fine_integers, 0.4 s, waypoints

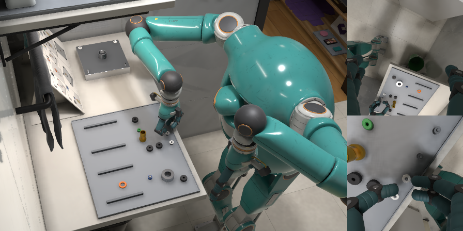R 313 -120 41, -1 -1 -100, -89 -46 1, 18, tips 0 -18 130, 12 17 131, -12 17 131. L 339 320 319, -1 0 -100, 96 26 -1, 126, tips 0 75 145, 12 -74 147, -12 -74 147. Base. Camera 848 885 1350, -33 -59 -74, -90 42 6
31339,-12005,4111,26774,-16209,19,1776,0,-1800,12978,1152,1699,13083,-1151,1673,13075,33924,31976,31945,-18990,-24884,56,12610,0,7514,14545,1151,-7404,14655,-1152,-7404,14655,0,0,0

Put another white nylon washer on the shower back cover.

31168,-12035,1372,26869,-16258,20,1752,0,-1769,13000,1151,1669,13096,-1152,1740,13084,33922,31976,31944,-18990,-24889,62,12610,0,7514,14544,1151,-7404,14655,-1151,-7404,14655,-20,-22,0
